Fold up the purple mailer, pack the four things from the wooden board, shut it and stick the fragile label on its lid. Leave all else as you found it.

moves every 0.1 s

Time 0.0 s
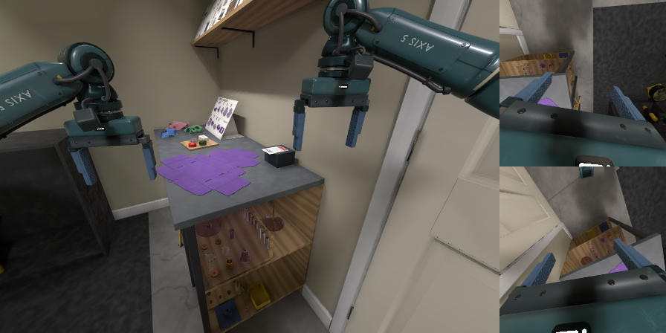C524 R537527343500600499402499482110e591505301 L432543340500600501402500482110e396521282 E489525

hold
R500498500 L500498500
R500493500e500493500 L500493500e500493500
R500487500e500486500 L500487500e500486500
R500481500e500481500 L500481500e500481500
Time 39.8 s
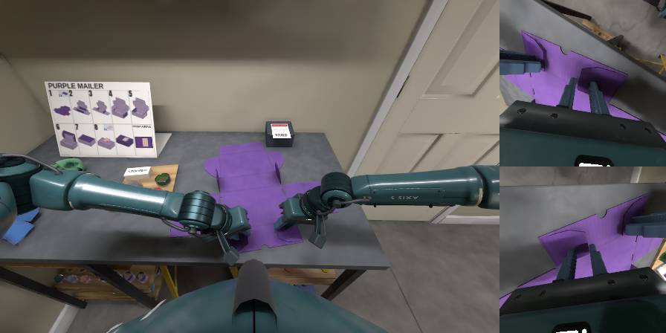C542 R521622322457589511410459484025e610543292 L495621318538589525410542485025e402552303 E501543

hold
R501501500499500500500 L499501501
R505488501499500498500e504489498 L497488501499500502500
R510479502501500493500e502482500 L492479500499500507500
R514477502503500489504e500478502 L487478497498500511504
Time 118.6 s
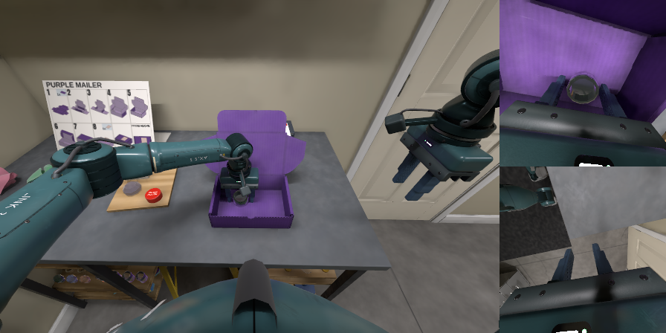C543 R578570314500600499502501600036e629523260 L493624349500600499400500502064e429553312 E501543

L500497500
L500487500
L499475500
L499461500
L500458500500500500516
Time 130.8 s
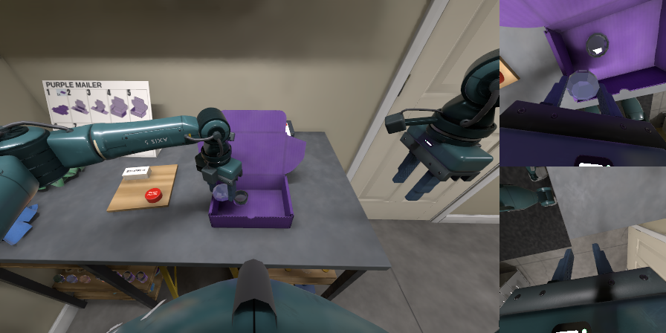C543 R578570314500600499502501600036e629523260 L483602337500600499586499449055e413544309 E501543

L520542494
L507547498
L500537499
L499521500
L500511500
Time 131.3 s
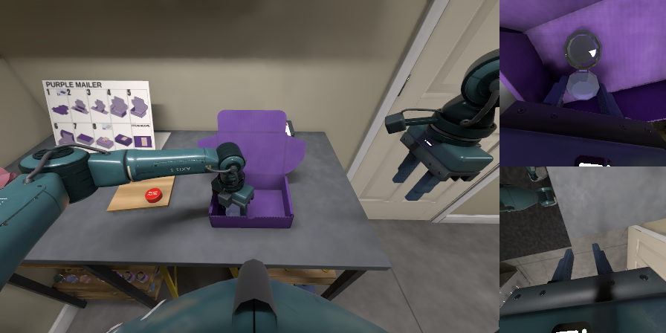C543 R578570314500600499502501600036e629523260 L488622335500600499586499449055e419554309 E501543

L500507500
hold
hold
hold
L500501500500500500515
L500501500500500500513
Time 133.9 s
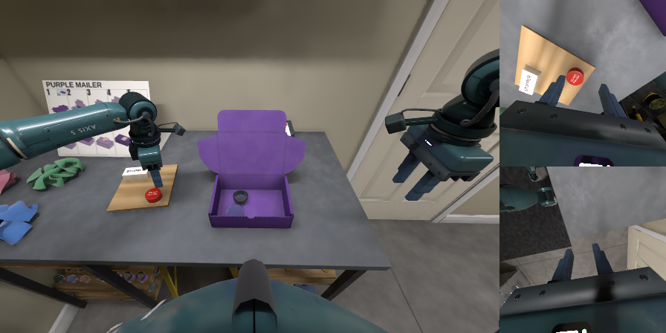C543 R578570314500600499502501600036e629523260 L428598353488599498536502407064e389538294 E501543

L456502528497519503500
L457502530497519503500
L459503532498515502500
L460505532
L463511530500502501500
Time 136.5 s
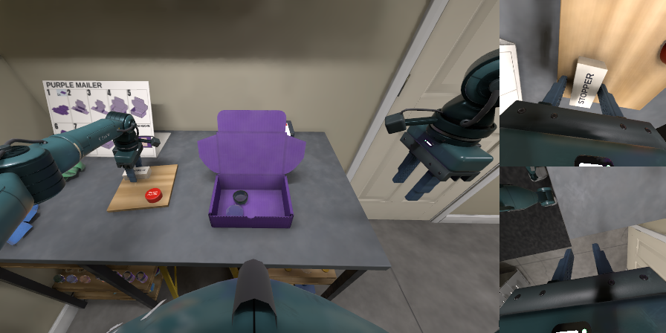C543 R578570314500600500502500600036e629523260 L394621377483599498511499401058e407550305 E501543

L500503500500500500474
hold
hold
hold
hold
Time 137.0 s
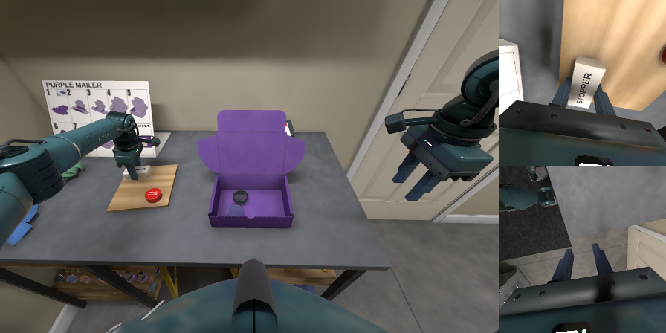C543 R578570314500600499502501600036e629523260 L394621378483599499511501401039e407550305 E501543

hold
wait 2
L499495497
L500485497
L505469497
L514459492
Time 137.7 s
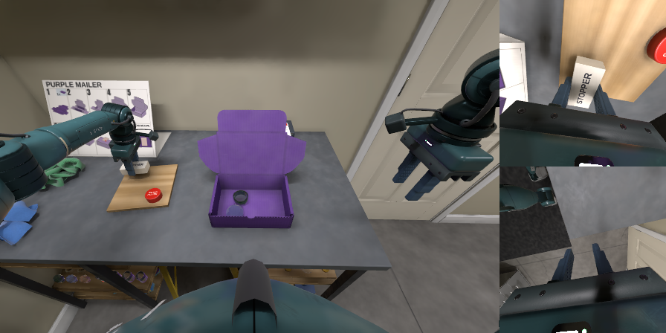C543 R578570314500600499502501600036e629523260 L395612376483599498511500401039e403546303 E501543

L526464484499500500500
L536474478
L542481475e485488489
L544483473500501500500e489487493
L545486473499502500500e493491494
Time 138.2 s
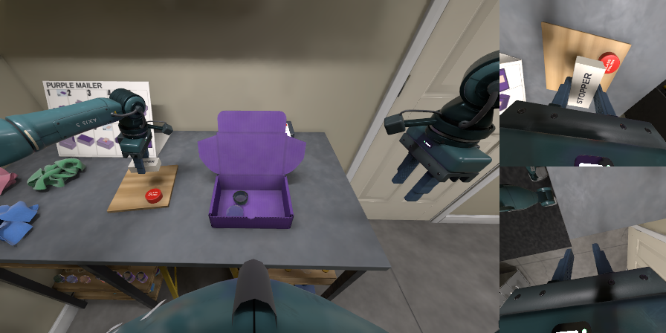C543 R578570314500600499502501600036e629523260 L416599363482598498509500400039e392538297 E501543

L545488474499502499500
L546489475499502499500
L548490475499502500500
L548492478500502500500
L548494480500502499500
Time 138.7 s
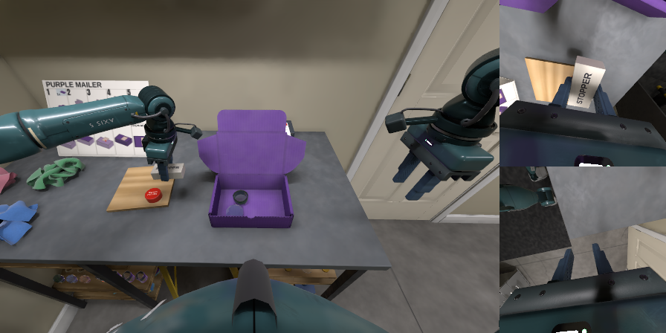C543 R578570314500600499502501600036e629523260 L441594350483598499505500400039e395536299 E501543

L549495481
L550497483500502500500
L551499485
L551501487499502500500
L551503489499502500500
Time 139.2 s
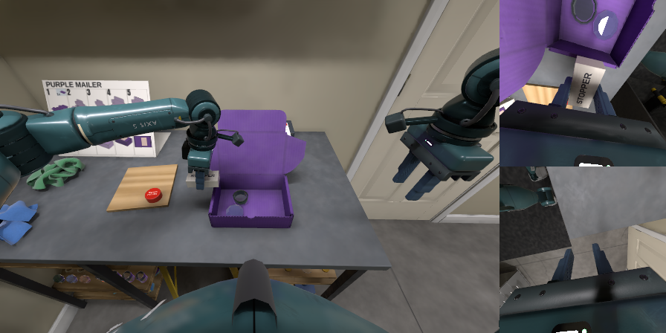C543 R578570314500600499502501600036e629523260 L469593341483598498502499400039e409536308 E501543

L552504491500502500500
L552506492501502499500
L552508493501502499500
L550511493500502500500
L549515493
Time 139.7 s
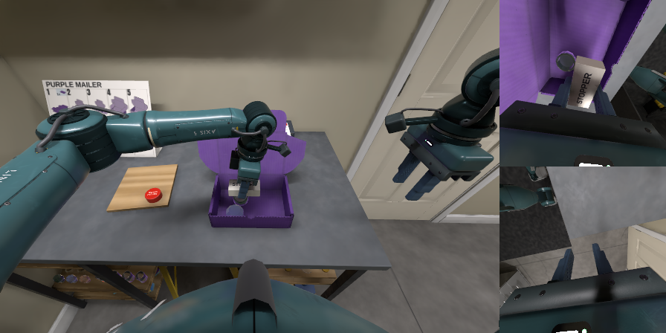C543 R578570314500600499502501600036e629523260 L498598337482598499499499400039e433539314 E501543

L544524494
L535533495
L521543497
L507547499
L500537500
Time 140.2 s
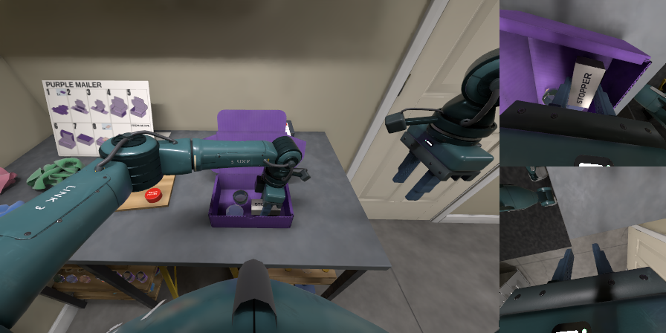C543 R578570314500600499502501600036e629523260 L510618335482598499499498400039e449549313 E501543

L499522500
L499512500
L500507500
L500503500
L499502500
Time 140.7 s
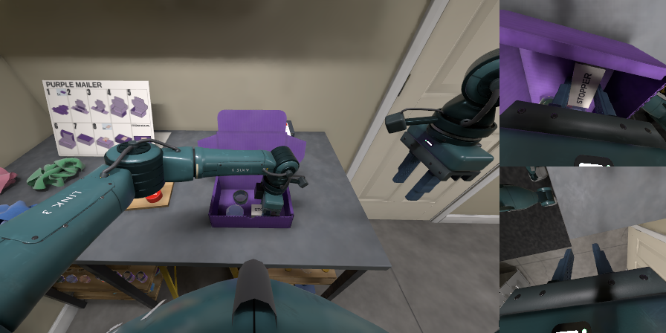C543 R578570314500600499502500600036e629523260 L511623335483599500499499400039e449553313 E501543

hold
hold
L500500500500500500500
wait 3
L500500500500500500514
L500500500500500500513
hold
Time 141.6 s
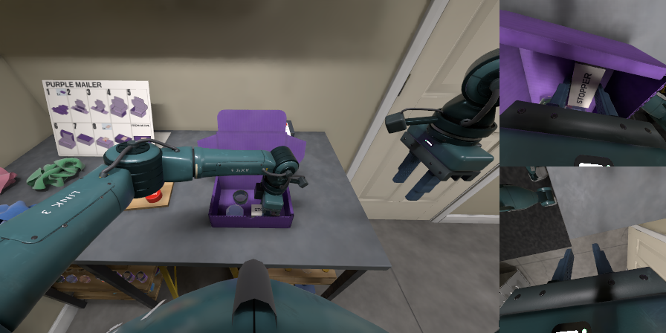C543 R578570314500600499502501600036e629523260 L511623335484599500498499400043e449553313 E501543

hold
L500496500
L499487500500500501500
L499475501
L500462501
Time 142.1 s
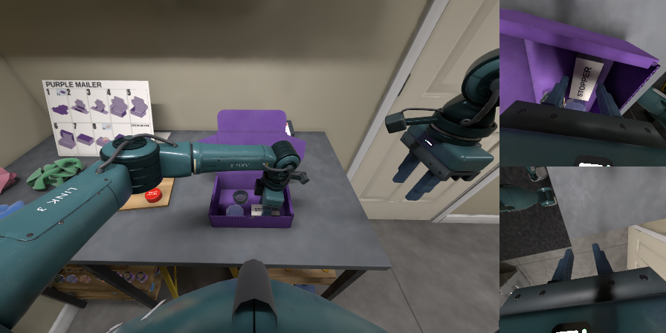C543 R578570314500600499502501600036e629523260 L510619335483599500498499400052e448550313 E501543

L496455501500500500522
L487456502
L475465504499502500500
L462479507498507499500
L453492508497512497500
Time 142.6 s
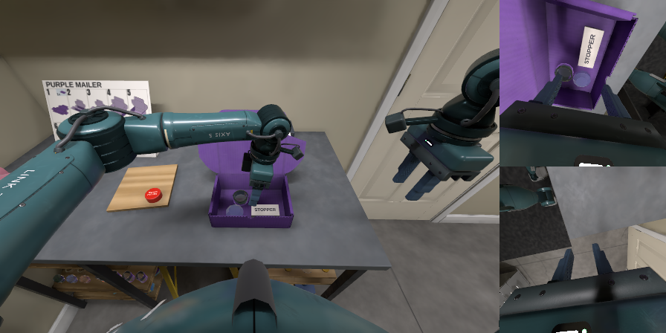C543 R578570314500600499502501600036e629523260 L500597337484599500494499400074e436539315 E501543

L449498509497516497500
L449500509497518496500
L450501508497519496500
L450501508497520496500
L450502509498520496500
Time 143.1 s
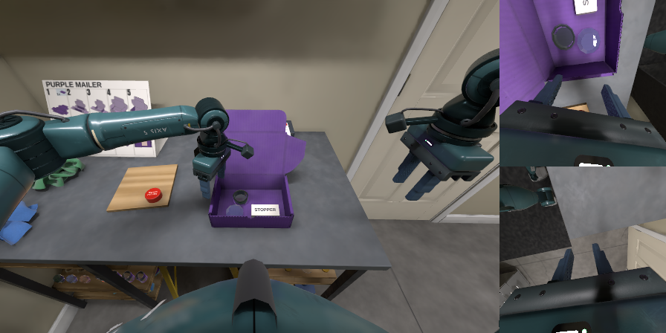C543 R578570314500600499502501600036e629523260 L472597342491600499460496408074e409539308 E501543

L450502509498519496500
L450502509498519497500
L451502509499519496500
L450503509499520496500
L450504508500517497500
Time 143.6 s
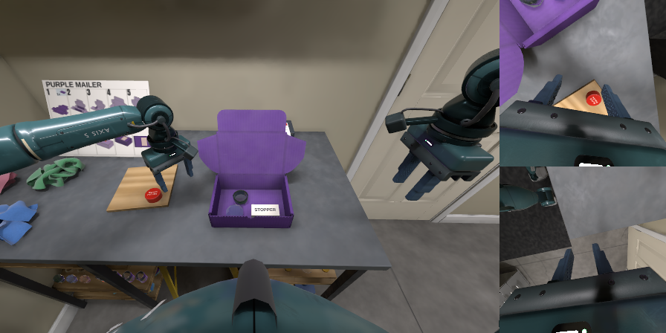C543 R578570314500600499502501600036e629523260 L444598347498600499429498429074e390539295 E501543

L450505509500511498500
L452509508500506499500
L459518507
L470521505500500500500
L485512503
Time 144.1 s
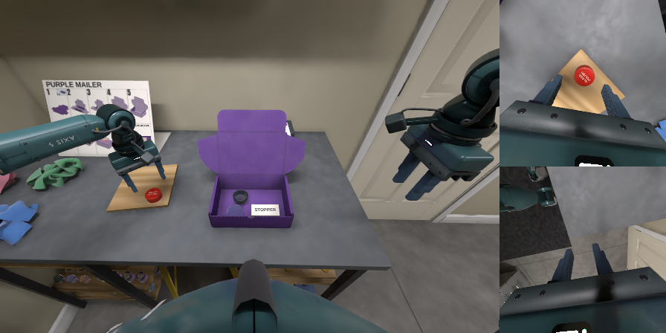C543 R578570314500600499502501600036e629523260 L421605351501600499422500437074e382542287 E501543

L496503501
L500500500
hold
L499506500500500500494
L498520501
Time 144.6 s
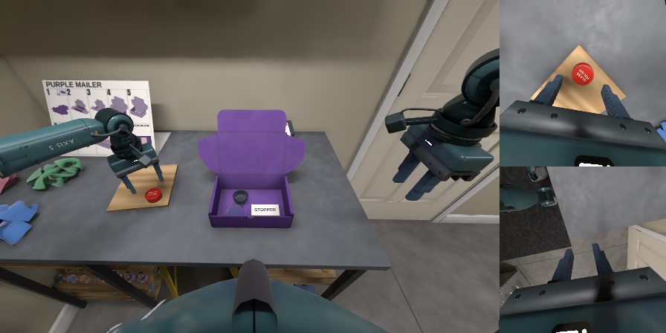C543 R578570314500600499502501600036e629523260 L419608352501600499422500437069e382542287 E501543

L498530502
L499529501
L500523500
L500516500
L500510500
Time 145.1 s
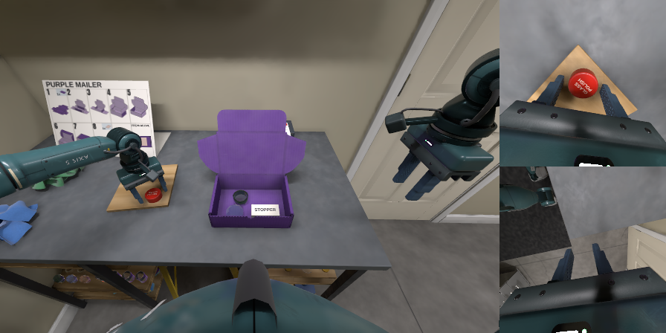C543 R578570314500600499502501600036e629523260 L419621352500600499422500437068e384547288 E501543

hold
hold
hold
L500501500500500500474
hold
hold
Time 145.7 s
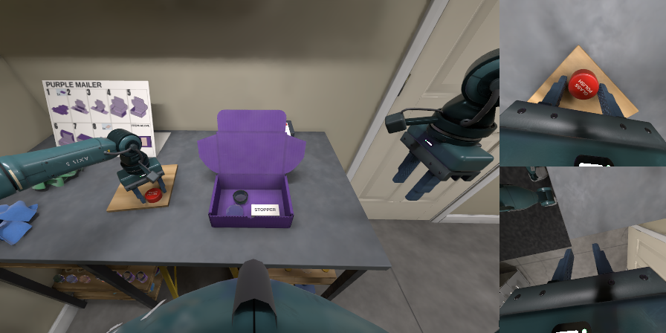C543 R578570314500600499502501600036e629523260 L419621352501600500422501437058e384548288 E501543

L499501500499500501500
hold
hold
L499501499500500500493
L499501499500500500504
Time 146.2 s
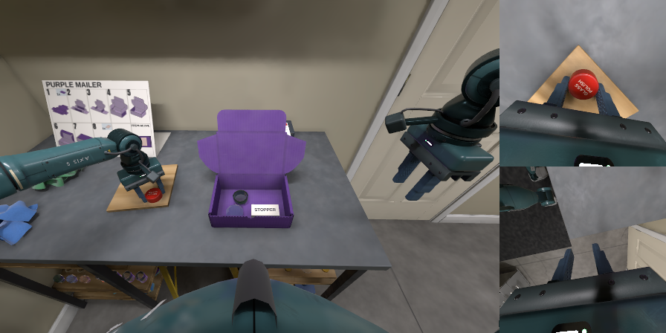C543 R578570314500600499502501600036e629523260 L419621352501600500422500438048e384548288 E501543

hold
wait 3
L499494500
L501484499e498490500
L510470499
L520463495
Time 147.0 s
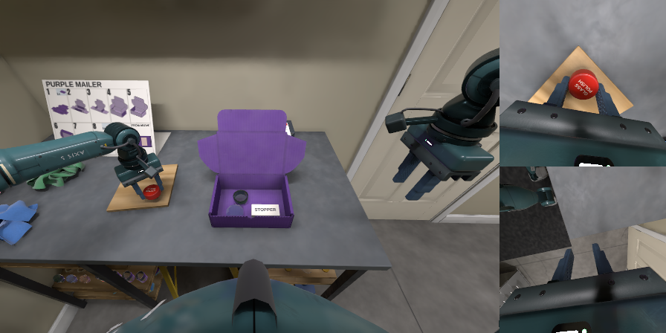C543 R578570314500600499502501600036e629523260 L421614352500600500422500437048e383544288 E501543

L534468491500503500500
L544479487499506500500
L550485486499510500500
L551487486500513500500
L551490488500514500500
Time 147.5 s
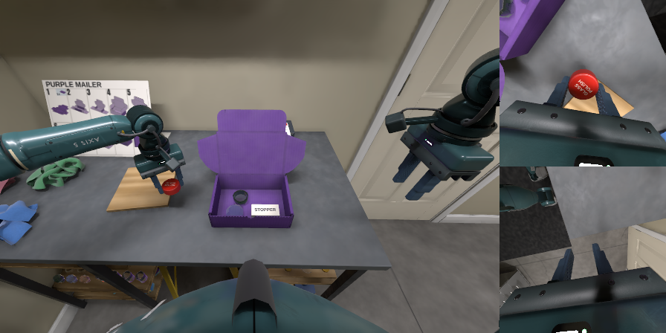C543 R578570314500600499502501600036e629523260 L444602345500600499414499449048e389541294 E501543

L552491490500514499500
L553493494500513499500e531496524
L554494497500514500500
L553495500500514500500
L553496504500514499500
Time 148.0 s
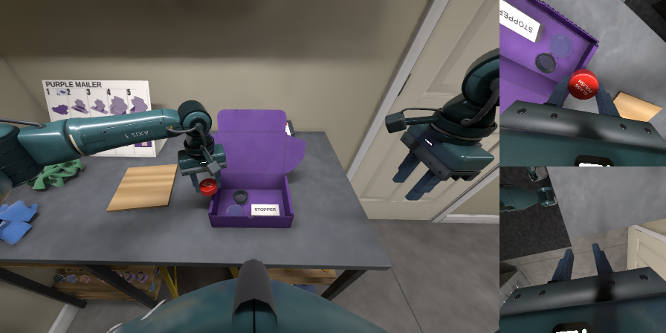C543 R578570314500600499502501600036e629523260 L473598342500600499404499473048e407540306 E501543

L553498508500514499500
L553500510500514499500
L553503511500514499500
L551508512501513500500
L545519512501508500500
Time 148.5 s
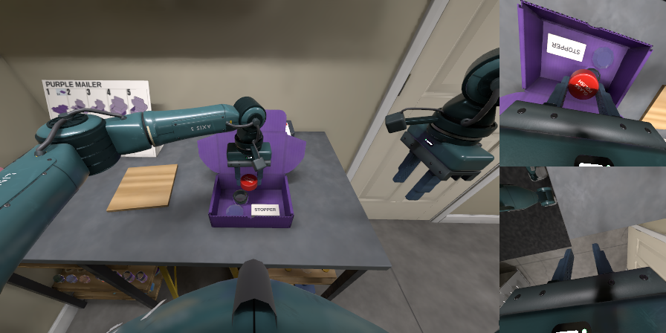C543 R578570314500600499502501600036e629523260 L502599347500600499400500499048e434541314 E501543

L537531509
L522543505
L507548502
L499538501
L498523500
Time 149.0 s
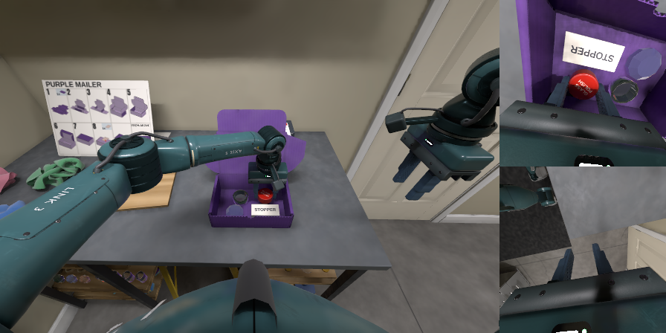C543 R578570314500600499502501600036e629523260 L513618349500600499400500502048e448551313 E501543

L500512500
L500508500
hold
L499502500
hold
hold
L500500500
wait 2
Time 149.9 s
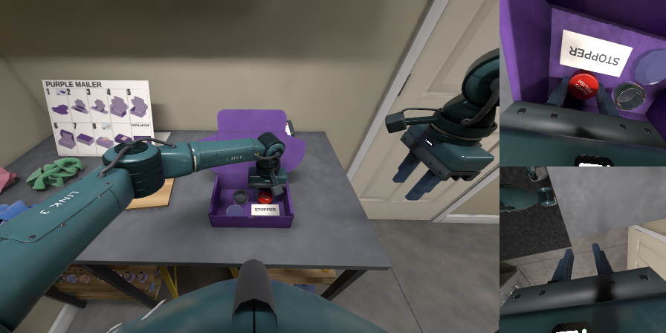C543 R578570314500600499502501600036e629523260 L513623349500600499400500502048e449553313 E501543

hold
L500500500500500500514
hold
hold
hold
L500496500
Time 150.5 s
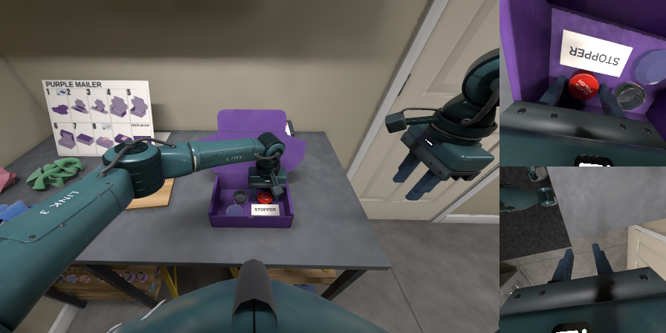C543 R578570314500600499502501600036e629523260 L513623349500600499400500502063e449553313 E501543

L499487500
L499475501
L499461501
L500455500500500500495
L500456500
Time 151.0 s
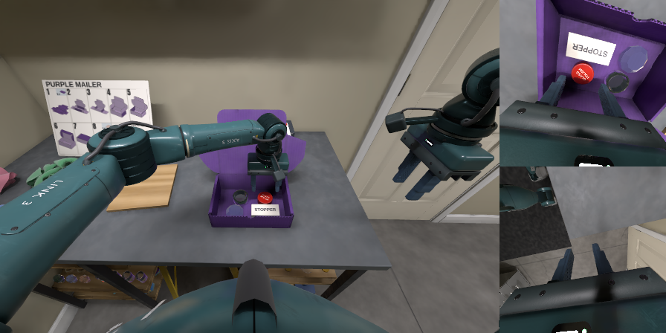C543 R578570314500600499502501600036e629523260 L513607349500600500400500502060e446545314 E501543

L499460500499499500495
L497462501499497500495
L494463501499492498495
L488465500497482496495
L482467500495475495495
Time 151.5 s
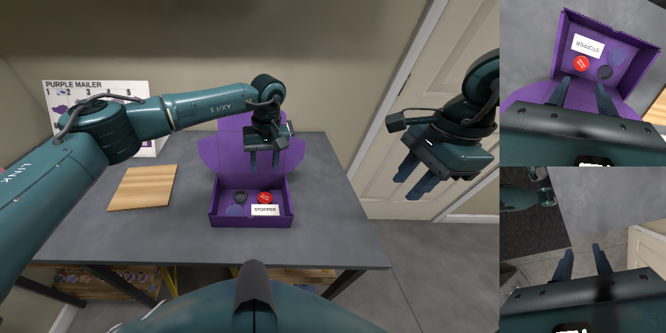C543 R578570314500600499502501600036e629523260 L510586349504600497401504487047e441535315 E501543

L478470501494473495495
L476471501493473495495
L474474500493473495500
L472475501492473496500
L471477502491474497500
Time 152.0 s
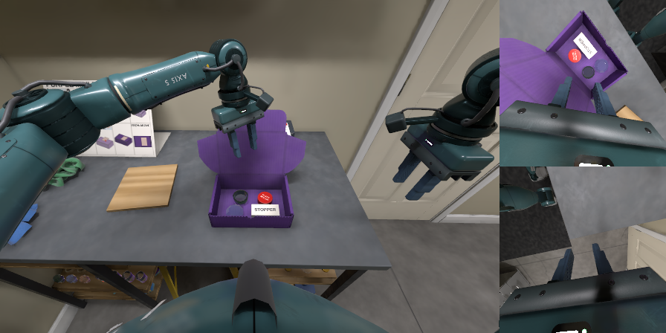C543 R578570314500600499502501600036e629523260 L496571350517598490421507439040e426531313 E501543

R497498506500500500504 L470478503491474497500
R491492522500500501500 L469480505490474497500
R484489536498500503500 L468482509489474497500
R479491543495501508500 L468486512489474498500
R478495544493502512500 L468490514488475499500
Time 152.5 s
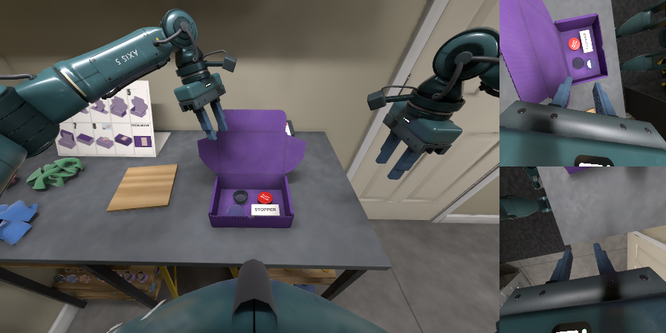C543 R572566328494600495502505600040e623519272 L479560354529594483460495408040e414529309 E501543

R478496544493502513500 L469493517488475499500
R477496545493501514500e472498536 L470496521488477499500
R476497545493501514500e468500536 L471500524489481499500
R478498544493502513500 L473504524492487500500
R479499543494502512500 L474506524497494500500
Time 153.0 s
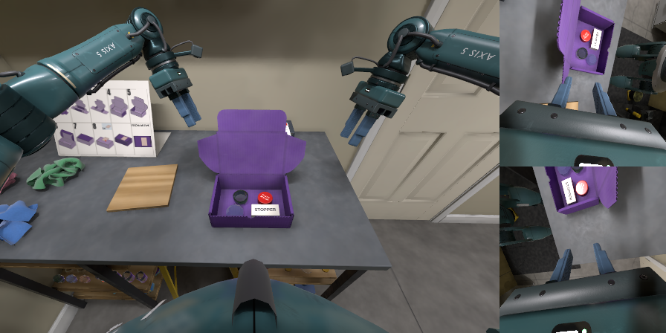C543 R559564352469593482503520598040e606519293 L463559365539589476497475403040e415528310 E501543

R481499540495501509500 L476507523
R484502534497500505500 L481509518
R487504529 L486511513
R489505525 L489513511
R487516513 L499522504
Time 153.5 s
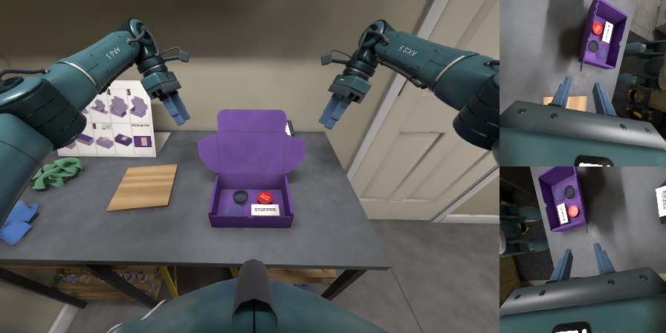C543 R551566370461589477501525597040e580523308 L453564374539589476498475403040e426527313 E501543

R485531500 L510533495
R484540492 L516540490
R483541490501500500495 L518540489500499500495
R485535491 L516535490
R489526494500500500495 L512527492500500500495
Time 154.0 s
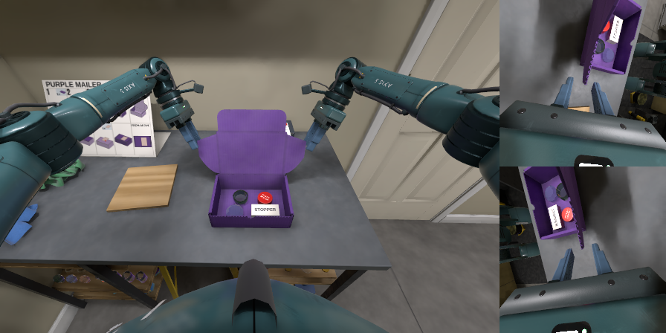C543 R542585367461589478501525597035e585531307 L460584370539589477499475403035e417539311 E501543

R493518496 L508518495
R495512497500500500495 L505512497500500500495
R497506498 L502506499
R499502499500500500495 L501503499500500500495
hold
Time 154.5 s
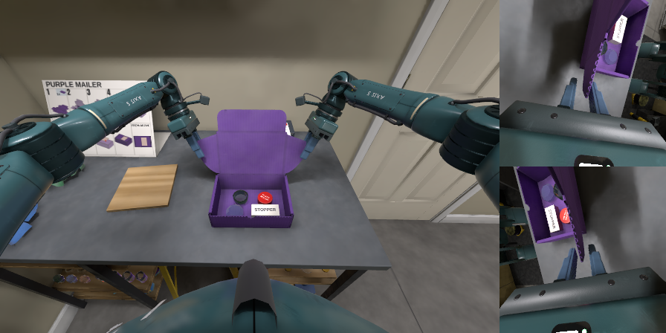C543 R539591366461589478501525597022e585534307 L463590368539589477499475403022e416542310 E501543

R500500500500500500495 L500500500500500500495
hold
R500500500500500500495 L500499500500500500495
hold
R500500500500500500497 L500500500500500500497
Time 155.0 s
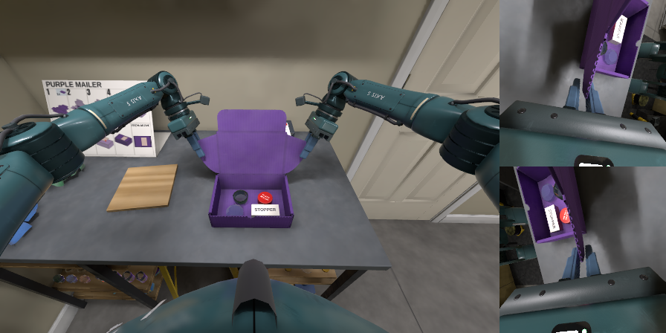C543 R539591366461589478501525597012e585534307 L463590368539589477499475403012e416542310 E501543

hold
R500500500500500500497 L500500500500500500497
hold
hold
L499501501500500500497
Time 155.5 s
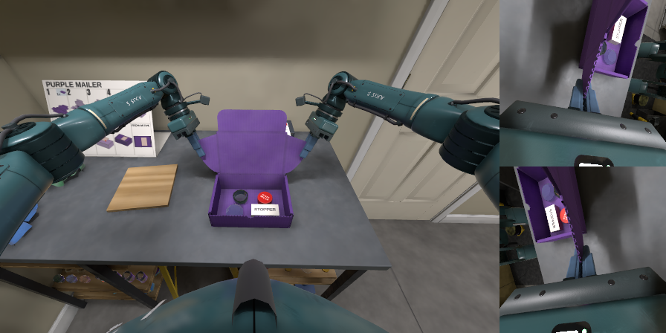C543 R539591366461589477501525597003e585534307 L463590368539589477498475403003e416542310 E501543

R500500501501500500497
hold
L500501501500499500505
R500500500500500500505
hold
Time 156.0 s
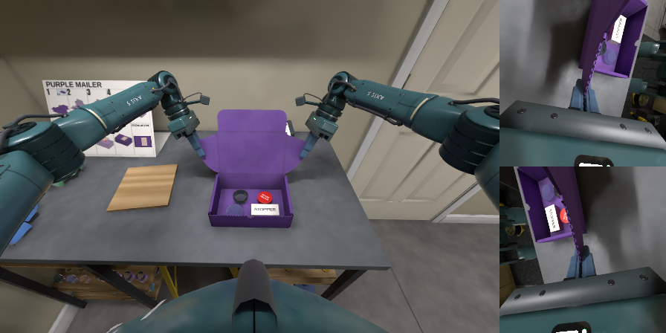C543 R539591366461589477501525597002e585534307 L463590368539589476498475403002e416542310 E501543

R500500499501503500500 L500501499500497501500
R499499496501510499500 L500500496500489503500
R499498493501518497500e525488487 L500500492500481505500
R497498490502525497500 L502499489501476506500
R496497488503529497500 L503499487501472507500
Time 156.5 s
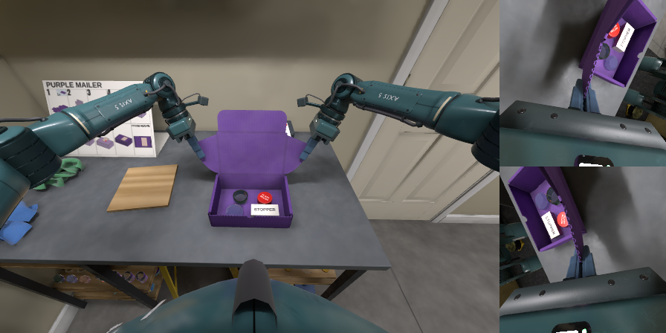C543 R539590363461592488526523594003e595530303 L463589366538592488523478405003e406542306 E501543

R494498488504531497500 L505499486501469507500
R493498488504532497500 L507500486501468507500
R491498489505533497500 L509500487501469507500
R490499490506533497500 L510501488501469507500
R489499492507532497500e498477496 L511501490501468506500
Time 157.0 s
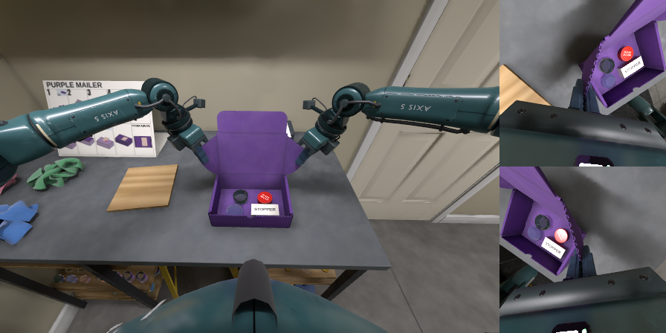C543 R535589356470594517576513563003e604521295 L467588359526596512574488434003e397539301 E501543

R489500493507532496500 L512502490502468506500
R488501493508532496500 L512502492502469505500
R488501494509530497500 L512503493503471505500e513491510
R489502495509528497500 L512504493505472504500
R490503495511525497500 L511505493506475503500
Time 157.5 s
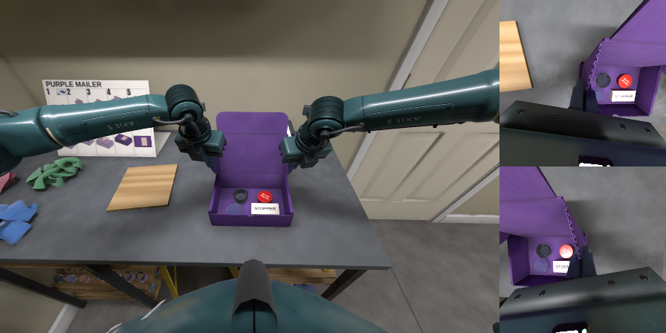C543 R528589351493591541599502514003e595511298 L473588354507595530599498484003e402534304 E501543

R492504494513521498500 L508506493509479501500
R494506492515516499500 L506508491512484501500
R497508490519510499500e483504510 L503510489516490500500
R499510488521505499500e486508510 L500513487519496500500
R500512488523501499500e485517512 L498514487521499501500
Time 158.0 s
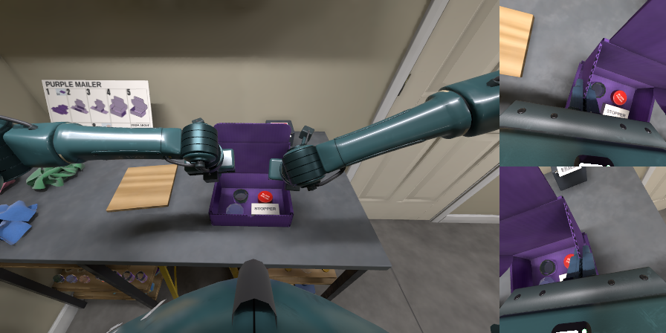C543 R525593346506573568599502489003e586513304 L477592348498583556600497508003e404537305 E501543

R501513489523499499500e484523513 L498515488522501501500
R502513491522497498500e482526512 L497516490521502502500
R501511493518497498500e479520510 L497514492517503502500
R500506497509499499500e485508506 L498508495509501502500
L499504498502500501500
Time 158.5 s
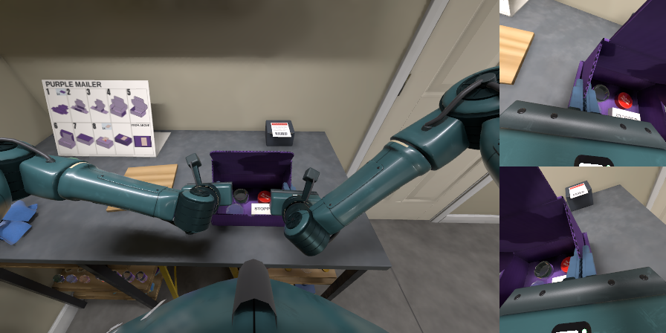C543 R526599341503546588600503495002e577523309 L476598344500559580600496502002e403545304 E501543

L499502500
R501500500
L500500500500500500500
hold
hold
hold
L500500500
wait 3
L500500500500500500516
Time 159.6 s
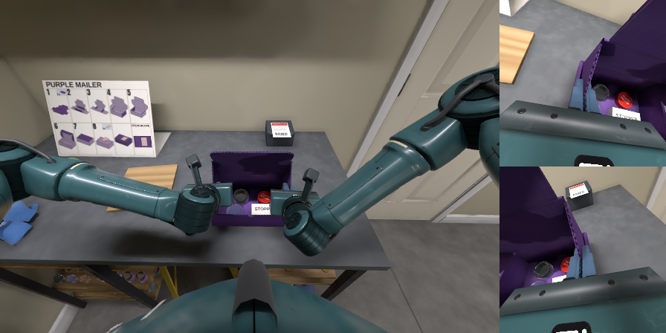C543 R526599341503546588600503495002e578523309 L476598343500559580600497502002e403545304 E501543

hold
hold
hold
L500499500
L500492490
